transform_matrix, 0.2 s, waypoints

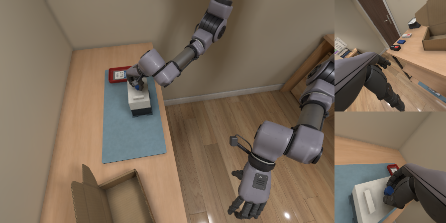R 478 -391 150, -1 1 -100, -4 -100 -1, 26, tips 15 27 124, 22 68 125, 5 68 126, -12 42 56, -28 39 51. L 599 164 162, 10 -4 -99, -90 -43 -7, 96, tips 15 12 123, 26 -105 124, 5 -106 125, -16 -106 122, -40 -102 103. Base. Camera 782 39 749, -41 -33 -85, -63 77 0
right matrix: 0.999 -0.045 -0.007 0.478 -0.044 -0.999 0.009 -0.391 -0.008 -0.008 -1.000 0.150; gripper: 0.026; thumb: 0.015 0.027 0.124; index: 0.022 0.068 0.125; middle: 0.005 0.068 0.126; ring: -0.012 0.042 0.056; little: -0.028 0.039 0.051
left matrix: 0.429 -0.898 0.096 0.599 -0.900 -0.434 -0.036 0.164 0.074 -0.071 -0.995 0.162; gripper: 0.096; thumb: 0.015 0.012 0.123; index: 0.026 -0.105 0.124; middle: 0.005 -0.106 0.125; ring: -0.016 -0.106 0.122; little: -0.040 -0.102 0.103
base: 0.000 0.000 0.000

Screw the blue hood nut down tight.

right matrix: 0.887 0.461 -0.001 0.477 0.461 -0.887 -0.003 -0.391 -0.002 0.002 -1.000 0.150; gripper: 0.027; thumb: 0.015 0.026 0.124; index: 0.022 0.067 0.125; ring: -0.012 0.040 0.062; little: -0.028 0.038 0.055
left matrix: 0.430 -0.898 0.097 0.599 -0.900 -0.434 -0.035 0.164 0.074 -0.072 -0.995 0.162
